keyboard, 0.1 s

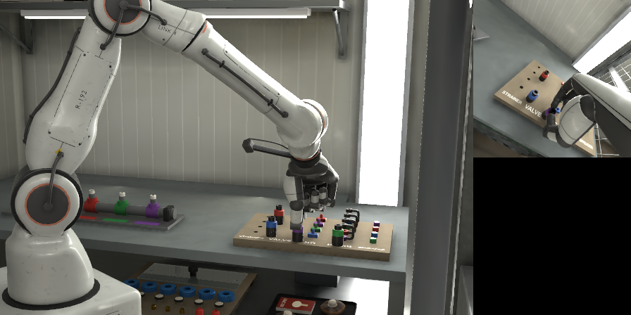R 144 422 1347, -1 100 0, 27 0 96, 6, tips 24 47 155, 25 85 157, 9 62 94, -14 58 84, -30 58 75. Base. Camera 472, 0 19 98, 100 -1 0

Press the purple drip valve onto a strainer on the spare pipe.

> r2 x6
